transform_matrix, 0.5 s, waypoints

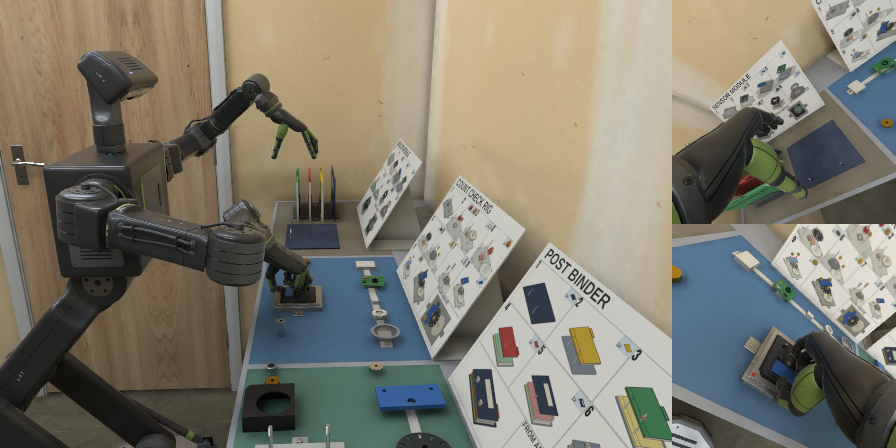R 405 -43 15, -2 0 -100, 100 1 -2, 8, tips 17 31 107, 18 62 107, 6 45 63, -10 43 56, -22 42 51. L 412 384 264, 1 0 -100, -100 0 -1, 96, tips 15 12 123, 21 -106 124, 4 -106 125, -13 -107 122, -28 -104 102. Base. Camera 446 -1166 565, 6 95 -32, 100 -6 1
right matrix: -0.011 1.000 -0.018 0.405 1.000 0.011 -0.003 -0.043 -0.003 -0.018 -1.000 0.015; gripper: 0.008; thumb: 0.017 0.031 0.107; index: 0.018 0.062 0.107; middle: 0.006 0.045 0.063; ring: -0.010 0.043 0.056; little: -0.022 0.042 0.051
left matrix: 0.000 -1.000 0.011 0.412 -1.000 0.000 0.000 0.384 0.000 -0.011 -1.000 0.264; gripper: 0.096; thumb: 0.015 0.012 0.123; index: 0.021 -0.106 0.124; middle: 0.004 -0.106 0.125; ring: -0.013 -0.107 0.122; little: -0.028 -0.104 0.102
base: 0.000 0.000 0.000

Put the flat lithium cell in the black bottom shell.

right matrix: -0.012 1.000 -0.019 0.405 1.000 0.012 -0.004 -0.043 -0.004 -0.019 -1.000 0.015; gripper: 0.014; thumb: 0.017 0.026 0.107; index: 0.017 0.068 0.107; middle: 0.006 0.043 0.070; ring: -0.010 0.043 0.060; little: -0.022 0.041 0.054
left matrix: 0.000 -1.000 0.011 0.412 -1.000 0.000 -0.001 0.384 0.001 -0.011 -1.000 0.264
